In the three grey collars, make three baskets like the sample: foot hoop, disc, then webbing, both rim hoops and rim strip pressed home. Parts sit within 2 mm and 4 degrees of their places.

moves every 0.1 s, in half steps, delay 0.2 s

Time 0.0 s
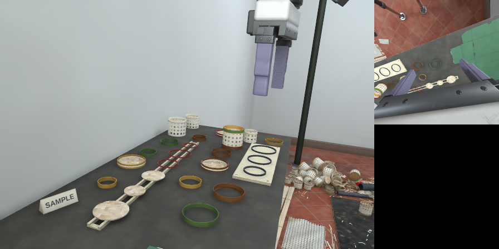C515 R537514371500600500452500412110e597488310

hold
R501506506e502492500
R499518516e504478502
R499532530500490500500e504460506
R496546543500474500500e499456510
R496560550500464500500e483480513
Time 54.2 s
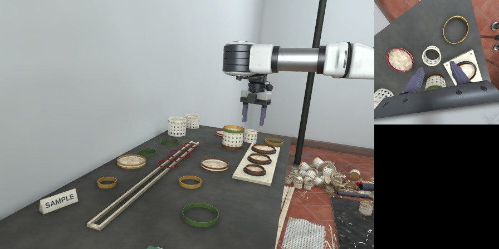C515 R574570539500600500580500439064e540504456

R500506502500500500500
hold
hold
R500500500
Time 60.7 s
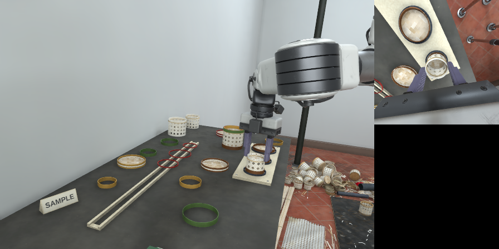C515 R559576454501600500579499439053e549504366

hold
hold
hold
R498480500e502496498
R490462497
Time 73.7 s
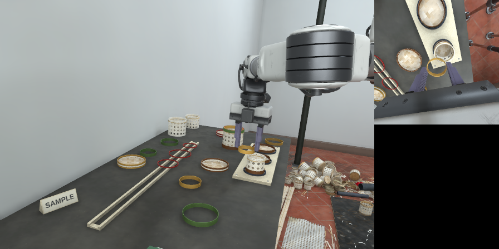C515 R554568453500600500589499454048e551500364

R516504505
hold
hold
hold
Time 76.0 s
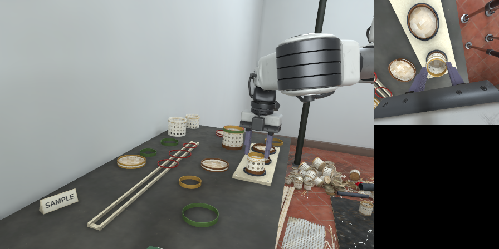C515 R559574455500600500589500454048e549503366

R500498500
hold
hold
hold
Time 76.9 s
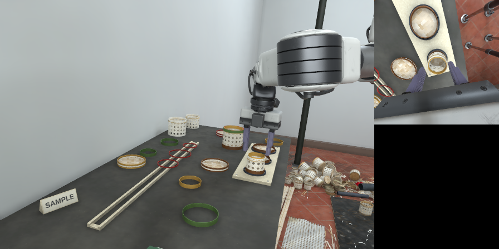C515 R558570455500600500589500454057e549501366

R401504536e475508542
R399508539500500500500
R399510539
R399514539
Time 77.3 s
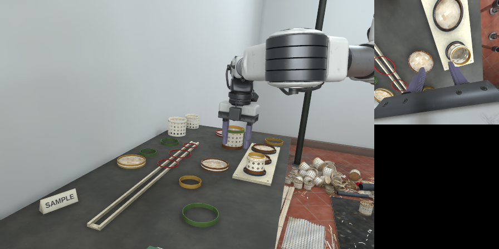C515 R538569463500600500589499454067e544501374

R399514537
R399516537
R399518539
R401520538e479516562
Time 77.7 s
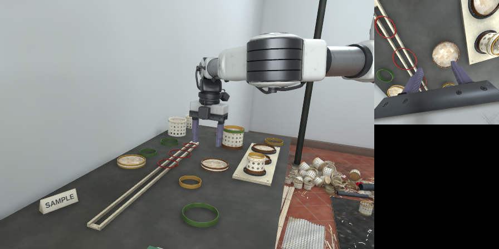C515 R516571471500600500589500454069e538502386

R401520538e480520570
R401522538
R403522536
R410524532
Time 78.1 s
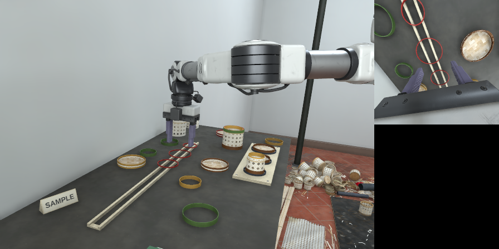C515 R495575479500600500589500454069e534506401

R422522529
R444520521
R463516513
R481510508
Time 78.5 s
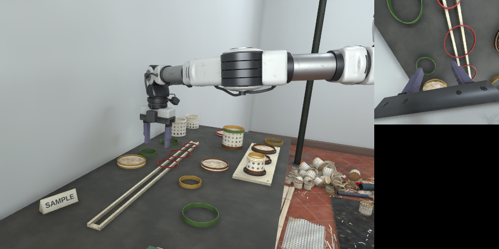C515 R476579486499600501589501454069e532509416

R494504502
hold
hold
hold
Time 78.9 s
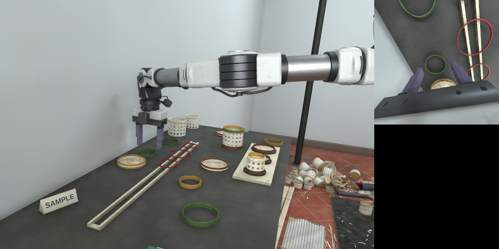C515 R473580487498600501589502454069e532510419

R496506502
R492514503
R496518502
R498518500
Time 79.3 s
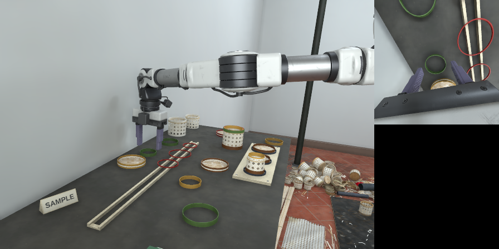C515 R472582488498600501589502454069e532510420

R500518500
R500518500
R500512500
hold
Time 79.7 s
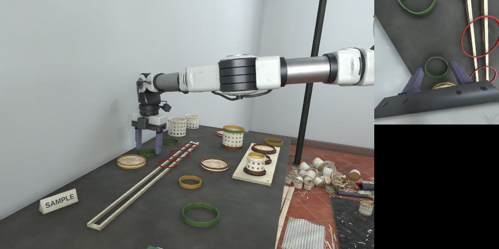C515 R472585488498600501589502454069e533512421

hold
R500500500500500500482
hold
hold
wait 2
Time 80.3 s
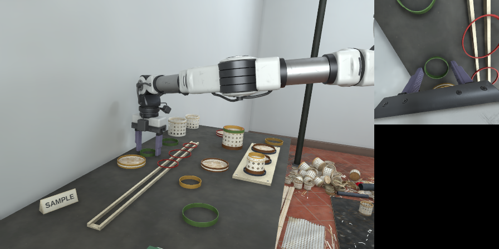C515 R472586488498600501589502454059e533513421

hold
hold
R500500500500500500490
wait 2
R508484497
R519466492
R543456482
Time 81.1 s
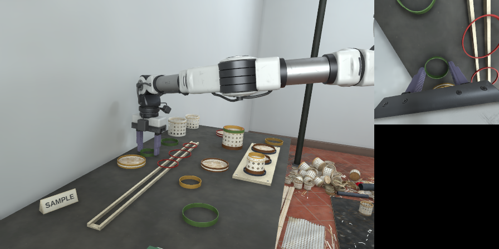C515 R472586488498600501589502454058e533513421

R566454474
R584458469
R593462466
R597468464
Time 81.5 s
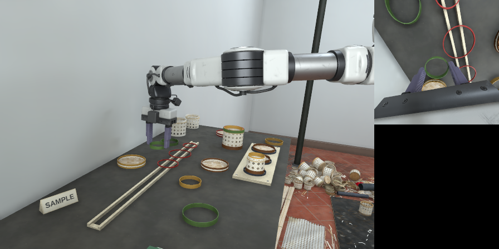C515 R485576483498600500589502454058e533506405

R599472462e520490424
R601476461
R601480461
R603482461
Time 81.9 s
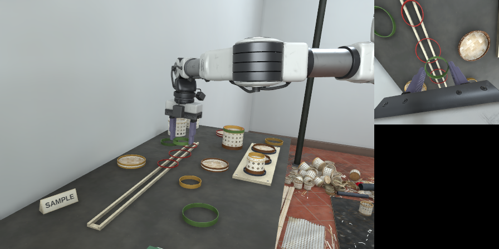C515 R507571474499600500589502454058e537503389

R603484461
R603486461
R603488461
R603492461
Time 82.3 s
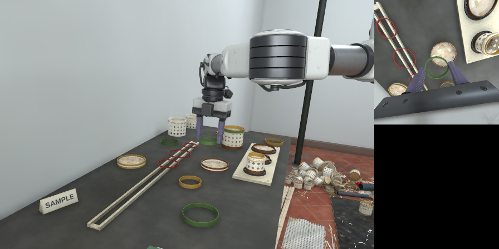C515 R529567466499600500589501454058e542500377

R601496463
R593500466e521506466
R582504469e520508470
R558508477
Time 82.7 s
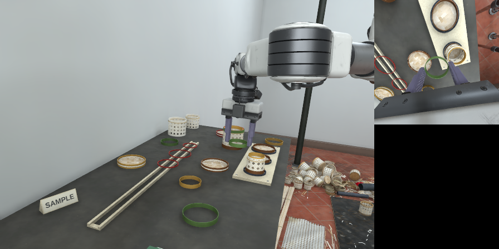C515 R548566459500600500589500454058e546498370

R535510487
R516508495
R506504499
hold
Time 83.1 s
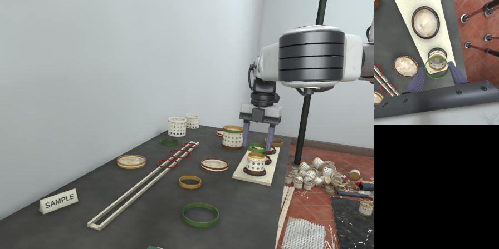C515 R559568454501600500589499454058e549500365

hold
hold
R500516500
R498530500
R498528500
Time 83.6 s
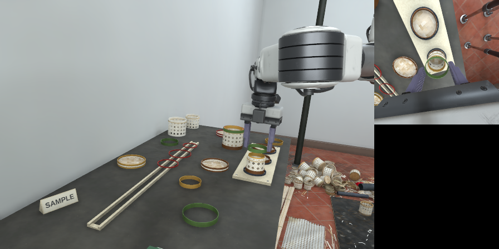C515 R559569454501600500589499454058e549501365

R500520500
R500514500
R500514500
R500514500
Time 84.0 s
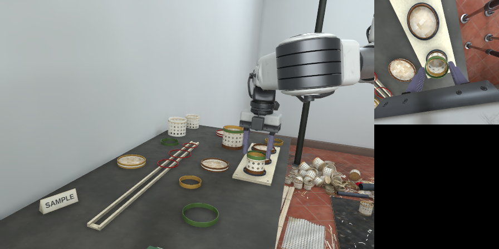C515 R559574454501600500589499454058e549503366

R500518502
hold
hold
hold
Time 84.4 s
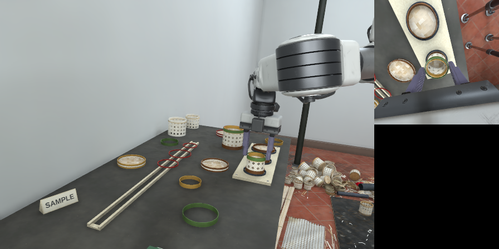C515 R559575454500600499589499454058e549503366

R500510500
R500502500500500500510
R500502500500500500509
hold
hold
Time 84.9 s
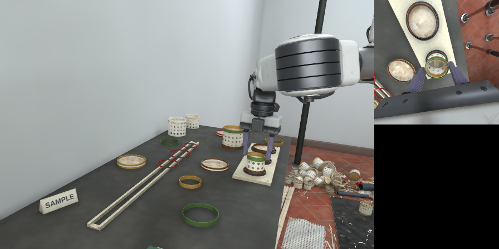C515 R559575454500600499589499454058e549503366

hold
hold
hold
hold
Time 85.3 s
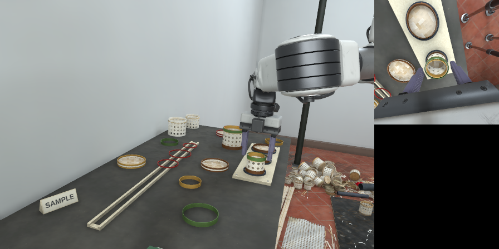C515 R559575454500600500589499454068e549503366

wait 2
R500484500
R494470504
R476470526
R456484550500500498497
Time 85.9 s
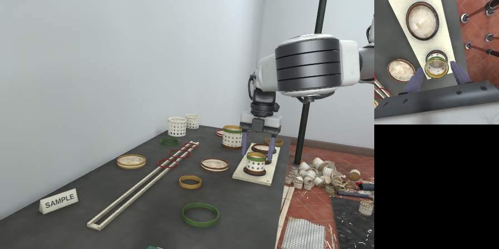C515 R559573455500600500589500454067e549501366

R441496567e461510561
R434504574
R432510574
R432512576
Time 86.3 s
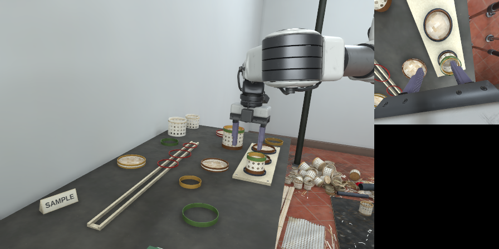C515 R549570466501600499589498454067e541502378

R432514576
R432518576
R434520574
R434520574
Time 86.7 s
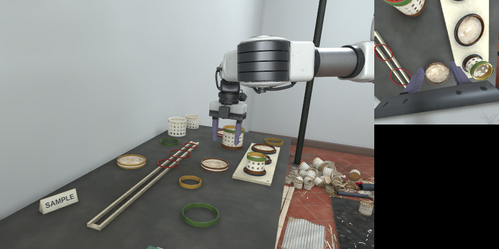C515 R534572482501600499589499454064e535504394

R432522572e488520573
R434522572
R441522565
R450520554
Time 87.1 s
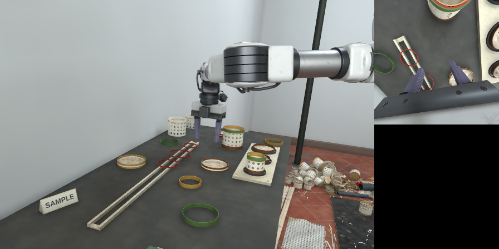C515 R520576498500600500589499454064e532507411

R465520537
R478516524
R489508511
R496502504
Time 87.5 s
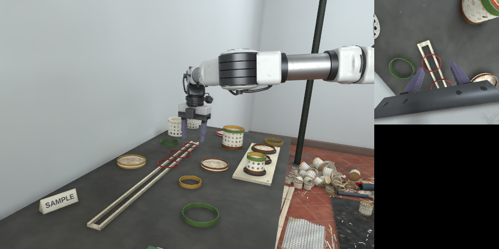C515 R511580508500600500589500454064e532509422

hold
hold
hold
R498514500
R496526500500500502500
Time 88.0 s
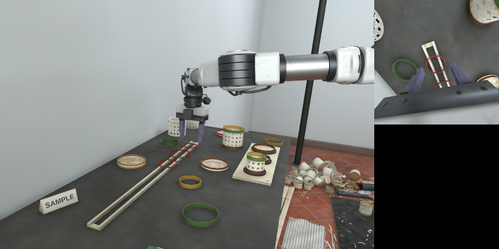C515 R510581509499600500589501454064e532510422

R498526500
R500516500
R500508500
hold
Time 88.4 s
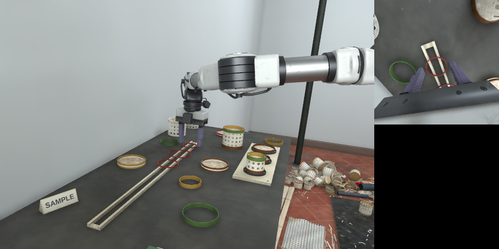C515 R509585509499600500589501454064e533512423

hold
R500500500500500500487
hold
hold
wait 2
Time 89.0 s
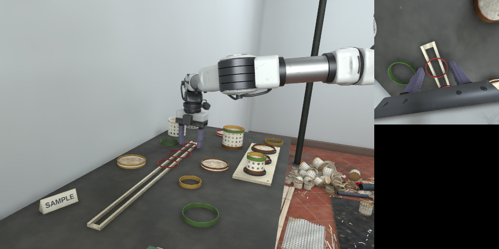C515 R509586509499600500589502454064e533512423

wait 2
R500498500500500500496
hold
R500500500
hold
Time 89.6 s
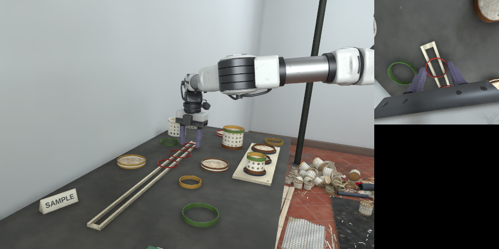C515 R509586509499600500589502454053e533512423

R502498498
R505486494
R513474485
R528464470
R542462452
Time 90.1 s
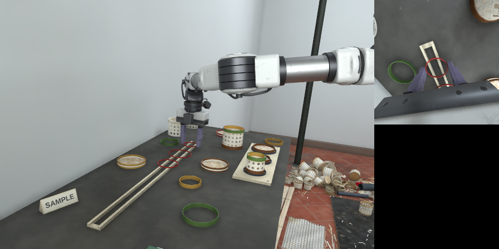C515 R510583508498600500589502454053e532510421

R553462439
R561466433
R566470428500500498500e511490421
R566474426
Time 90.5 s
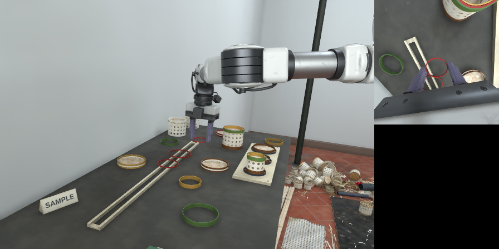C515 R521576496498600501589502454053e533505406

R566476426
R566478426
R568482426
R568484426
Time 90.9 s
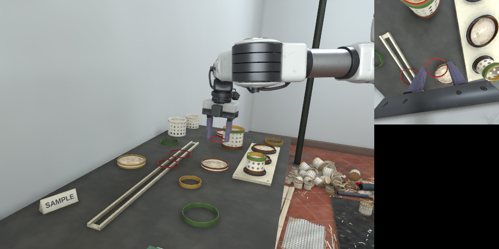C515 R536571480499600501589501454053e537503390

R568486424
R568490426
R561496435
R551502443e532500447
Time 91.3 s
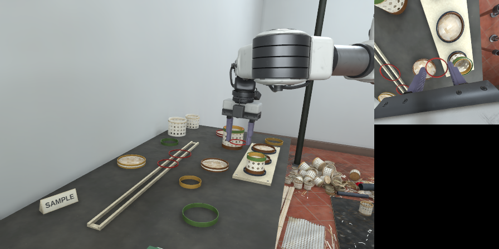C515 R550568464500600500589500454053e544500374

R535508461e525510466
R522510476e516508477
R509508489
hold
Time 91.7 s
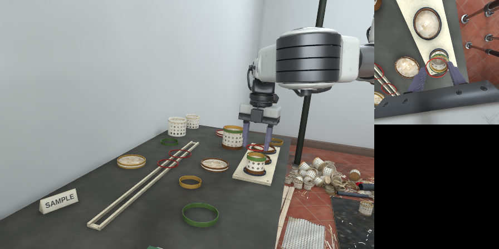C515 R559569455500600500589500454053e549501365

hold
hold
hold
R500510500
R500520502
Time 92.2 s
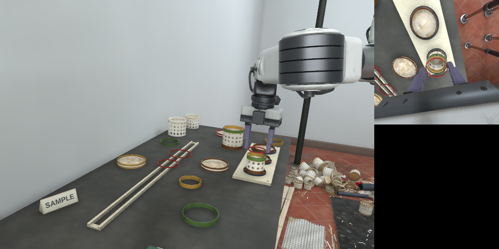C515 R559569454501600500589499454053e550501365

R500520502
R502514500500500500510
R500508500500500500507
hold
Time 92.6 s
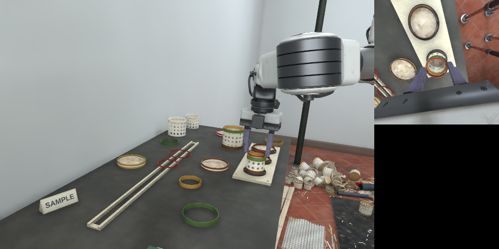C515 R559573455501600500589499454053e549502366

hold
hold
hold
hold
